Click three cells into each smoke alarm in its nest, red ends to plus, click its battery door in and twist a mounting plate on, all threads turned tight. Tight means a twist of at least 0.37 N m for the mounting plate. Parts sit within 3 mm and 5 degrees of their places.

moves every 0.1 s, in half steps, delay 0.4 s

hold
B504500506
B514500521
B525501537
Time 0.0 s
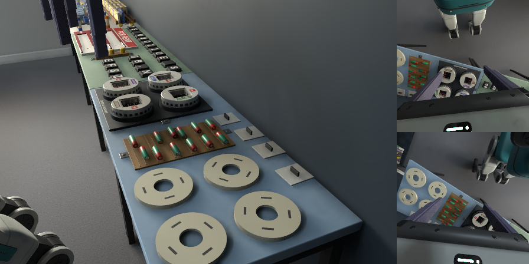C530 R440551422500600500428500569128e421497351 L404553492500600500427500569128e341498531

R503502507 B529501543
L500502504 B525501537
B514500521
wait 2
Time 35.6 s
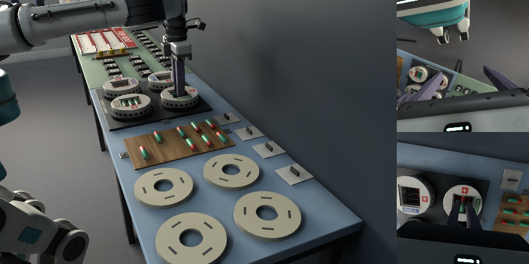C530 R482612503500600500538500407009e471531429 L368553524500600500419500559128e303501556

R500506500
R500514500
R500516500
R500514500
R500518500
R500520500
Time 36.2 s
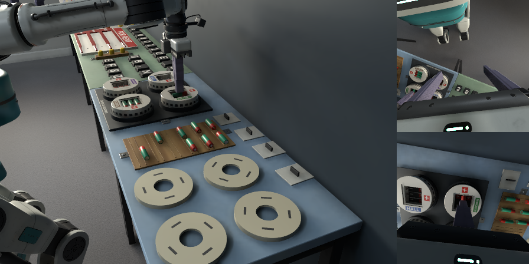C530 R482611503500600500538500407000e471532429 L368553524500600500419500559128e303501556

R500516500
hold
hold
R499490497
R501470491499496502500
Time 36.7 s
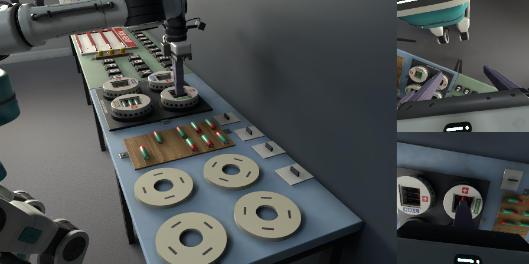C530 R482613503500600501538500407000e471532430 L368552523500600500419500559128e303500556

R505464475500482500500
R506478455500468500526
R510492445500462500500
R510498445500462500500
R508500444500462500500
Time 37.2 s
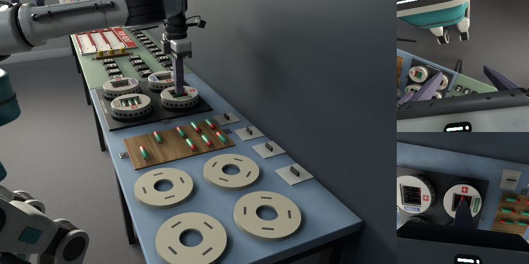C530 R482609501500600500541500409000e471531427 L369553524500600500419500559128e303501556

R508500444500462500500
R510502445500462500500
R510502445500462500500
R508504444499462502500
R508506444497462501500
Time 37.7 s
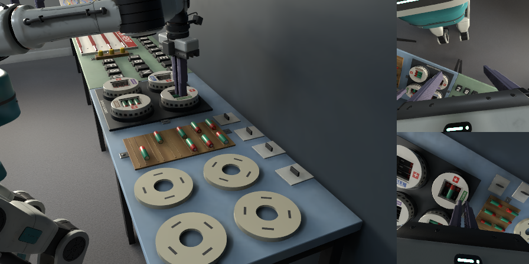C530 R485607485500600501573500431026e471532411 L368553524500600500419500559128e302501556

R510508445498462499500
R510510445500462500500
R508510444500462500500
R508512444500462500500
R510512445499462502500
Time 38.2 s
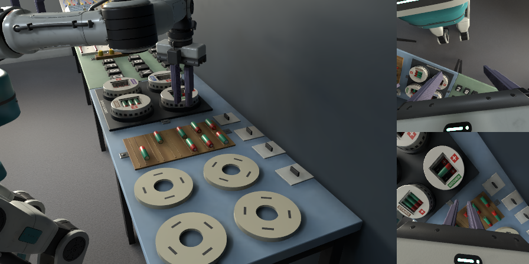C530 R487608471500600500591500459026e469536397 L368553524500600500419500559128e302501556

R510510445497460501500
R508510444498460499500
R508512444500462500500
R507512446500462500500
R508510447500464500500
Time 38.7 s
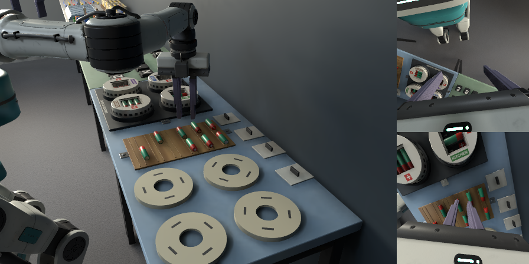C530 R490611456500600500600500495026e464539384 L368553524500600500419500559128e302501556

R508508456500470500500
R505506468500476500500
R503504483
hold
R500500500498500499500
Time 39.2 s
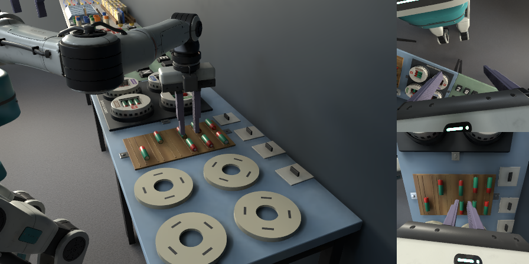C530 R492614441500600501595500530026e457543373 L368553524500600500419500559128e303501556

hold
hold
R500518500
R501534498
R501528498
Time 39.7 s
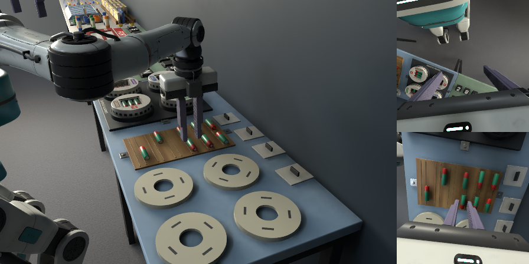C530 R492615437500600500593500538026e456543371 L368553524500600500419500559128e303501556

R502514501
hold
hold
R500500500500500500474
hold
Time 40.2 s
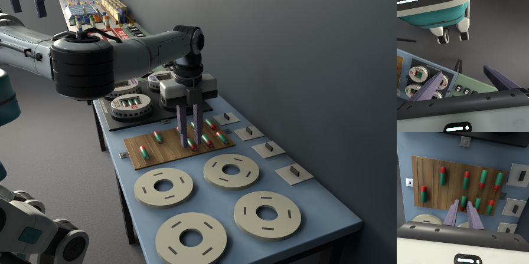C530 R493620437500600500593500538026e456543372 L368553524500600500419500559128e303501556

hold
hold
R500496500500498500500
R499478506500494500500
R498460515500488500500
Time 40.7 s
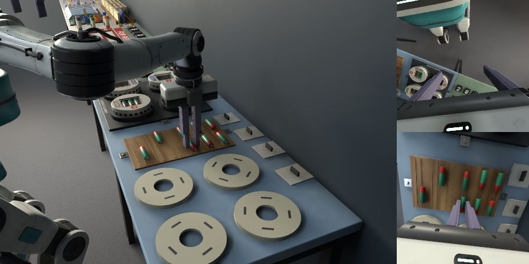C530 R493620437500600500593500538013e457543372 L368553524500600500419500559128e303501556

R496466530500478500500
R494482545499468502500
R493488551499464502500
R493490551500462500500
R493490551503462499500
